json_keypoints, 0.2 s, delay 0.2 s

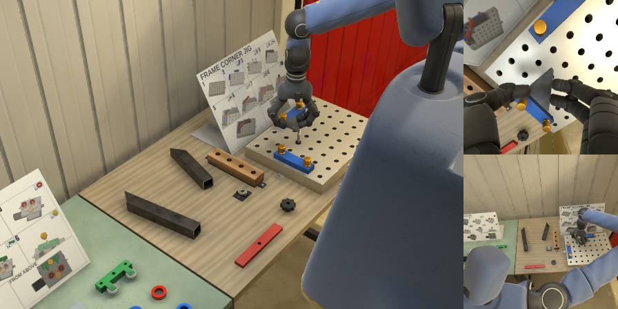R 630 -490 123, 0 0 -100, -69 -72 0, 33, tips 0 -29 158, 15 26 159, -15 26 160. Base. Camera -215 821 1238, 50 -60 -63, -76 -64 0
{"arm": {"points": [629.8, -490.0, 243.1, 648.0, -470.6, 123.1, 611.5, -508.7, 123.0], "thumb": [0.0, -28.9, 158.3], "index": [15.2, 26.4, 159.3], "middle": [-15.2, 26.3, 159.8]}, "base": [0.0, 0.0, 0.000]}

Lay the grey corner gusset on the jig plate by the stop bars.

{"arm": {"points": [631.0, -489.7, 237.7, 643.9, -475.4, 117.8, 617.6, -502.7, 117.7], "thumb": [0.0, -20.4, 154.9], "index": [15.2, 20.1, 157.2], "middle": [-15.2, 19.0, 157.3]}}
